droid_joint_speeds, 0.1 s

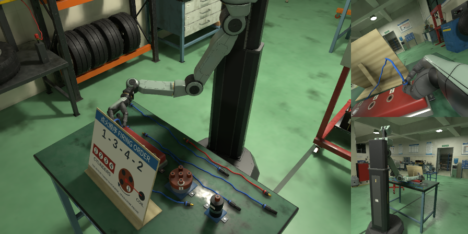R joints 62 21 77 69 -72 -7, 567 -386 901, 62 64 -45, 74 -66 9, 2, tips 24 42 148, 25 73 150, 9 54 76, -14 52 67. Torso joints 623. Base. Camera 1470 389 1920, -68 -35 -64, -45 90 -1

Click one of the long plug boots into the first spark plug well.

[0.00, -0.01, 0.02, 0.00, 0.00, 0.01, 0.97, 0.000, 0.000, 0.000, 0.000, 0.000, 0.000, 0.000, 0.000, 0.000, 0.000, 0.000, 0.000, 0.000, 0.000, 0.000, 0.00]
